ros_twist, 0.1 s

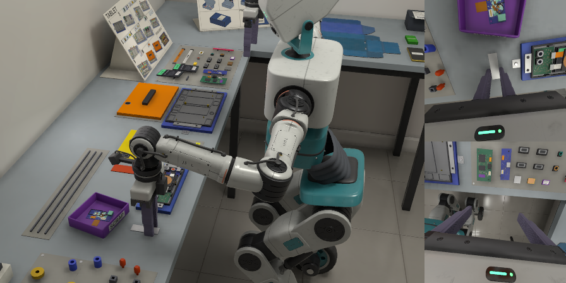R 285 -360 964, 0 0 -100, 0 -100 0, 128. L 341 587 832, 0 0 -100, 7 -100 0, 22. Base. Camera -58 1503 1726, 21 -82 -54, -96 -26 2

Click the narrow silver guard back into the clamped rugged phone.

right_twist: {linear: {x: 0.000, y: 0.000, z: 0.000}, angular: {x: 0.00, y: 0.00, z: 0.00}}
right_gripper: {position: 0.128}
left_twist: {linear: {x: 0.000, y: -0.002, z: 0.010}, angular: {x: 0.00, y: 0.00, z: 0.00}}
left_gripper: {position: 0.012}
cmd_vel: {linear: {x: 0.000, y: 0.000}, angular: {z: 0.00}}
